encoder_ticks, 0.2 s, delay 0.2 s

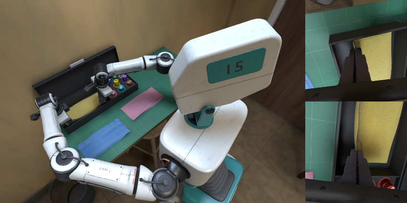R joints 99 -4 -99 48 -85 77 -28, 619 42 818, 24 8 -97, 96 -18 22, 2. L joints 101 31 -103 56 -74 75 -78, 655 238 818, 20 -16 -97, 96 -18 23, 2. Torso joints 199. Base. Camera -23 369 1646, 38 -48 -79, -79 -61 -2
3176,2004,923,2598,1079,2923,1732,2,3193,2400,876,2687,1201,2898,1163,2,199,0,0,2048

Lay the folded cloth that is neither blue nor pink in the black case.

3157,1997,929,2576,1095,2935,1717,2,3181,2390,873,2670,1209,2920,1158,3,199,0,0,2048
